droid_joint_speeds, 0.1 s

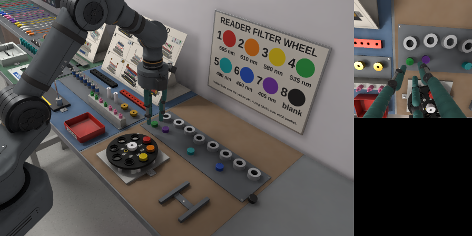R joints -15 37 36 92 -17 62 117, 582 -112 56, -1 0 -100, 42 -91 0, 38. Torso joints 730. Base. Camera -197 -570 705, 73 35 -59, 44 -90 3

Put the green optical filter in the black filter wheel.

[0.01, -0.09, 0.22, -0.18, 0.01, -0.05, 0.09, 0.71, 0.000, 0.000, 0.000, 0.00]
